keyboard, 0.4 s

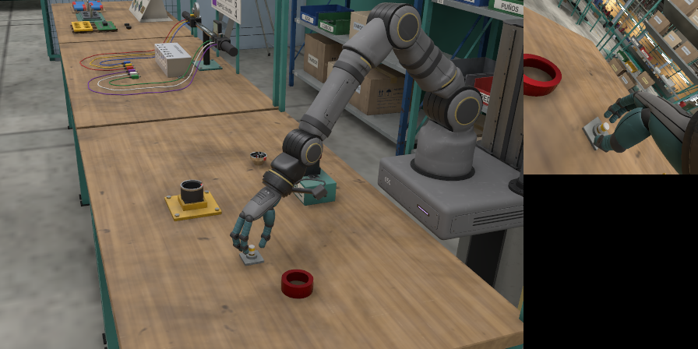R -6 620 1002, -10 99 -8, -79 -13 -60, 32, tips 13 16 105, 20 61 106, 5 62 105. Base. Camera 653, 1 42 91, 100 -2 0

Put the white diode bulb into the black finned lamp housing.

> a1 f1 s1 x10 thumb 0 3 0 index 0 -3 0 middle 0 -6 0
